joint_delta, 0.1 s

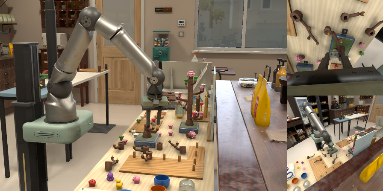R joints 31 31 30 112 0 47 -112, 490 0 117, -9 26 -96, -95 -31 0, 34. Torso joints 491. Camera 740 -1422 526, -20 96 -19, 98 20 0

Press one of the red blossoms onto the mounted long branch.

R508469511485513543500510
